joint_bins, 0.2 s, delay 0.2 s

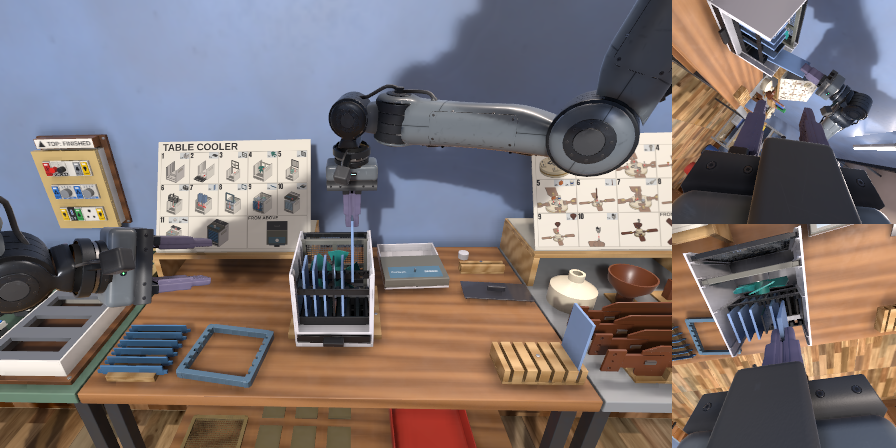R joints 11 -2 -22 84 -22 -93 79, 464 -69 278, 6 -4 -100, -58 -82 0, 4. L joints 16 54 -45 77 -49 41 114, 404 246 323, 14 -92 -35, 33 -29 90, 44. Torso joints 771. Base. Camera -100 330 608, 76 -48 -44, -55 -83 -3

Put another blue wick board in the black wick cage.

130 130 123 122 131 132 131 0 128 128 128 128 128 128 128 120 128 128 128 128
